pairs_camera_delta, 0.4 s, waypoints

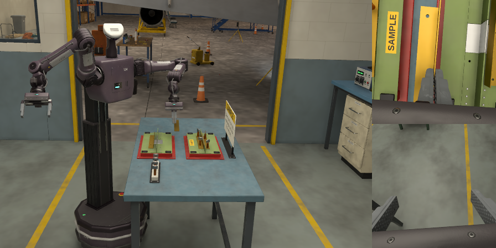R -722 -45 1770, 15 82 -55, -97 3 -23, 110. L -74 -15 2312, 2 100 -3, -100 1 -4, 2. Base. Camera 853, 3 -95 -31

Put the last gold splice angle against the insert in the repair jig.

R: position x=+0 y=+0 z=+0 rotation rx=-0.1 ry=+0.0 rz=-0.1 | L: position x=-63 y=+46 z=-53 rotation rx=-0.1 ry=-0.9 rz=+1.0 grip=-2 | base forward=+0 left=+0 turn_left=+0.0
